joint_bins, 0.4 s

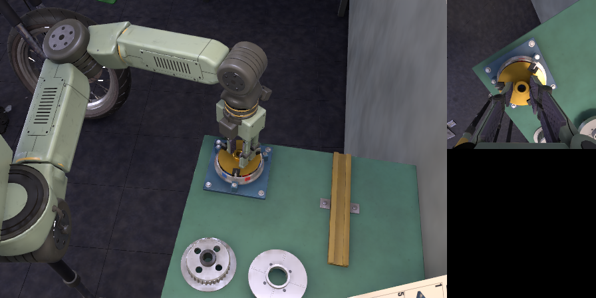R joints -80 103 74 113 71 100 -76, 624 153 931, 0 0 -100, 63 -77 0, 32. Torso joints 596. Base. Camera 509 -369 1694, 9 57 -82, 99 -17 -1

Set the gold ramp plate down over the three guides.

129 136 119 120 118 136 130 127 128 128 128 128
